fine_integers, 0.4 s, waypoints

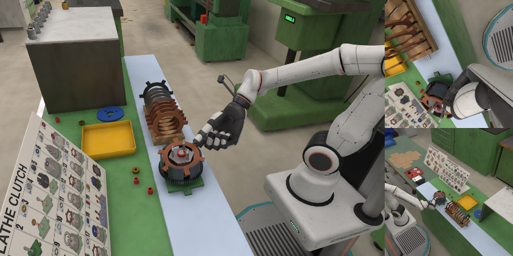R 462 -145 936, 89 45 -8, -4 -10 -99, 0, tips 23 58 176, 24 76 178, 9 64 89, -14 61 79, -31 59 72. Base. Camera 710 506 1498, -27 -77 -59, -95 30 4
46155,-14456,93645,-15058,8538,-8786,0,2270,5783,17606,2401,7623,17790,915,6431,8878,-1399,6091,7926,-3143,5933,7198,0,0,0

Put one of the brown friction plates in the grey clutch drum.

46174,-14333,93279,-15035,8526,-8801,17,2805,8953,16194,2996,4308,16102,912,6429,8862,-1414,6118,7885,-3094,5931,7203,-1,13,0
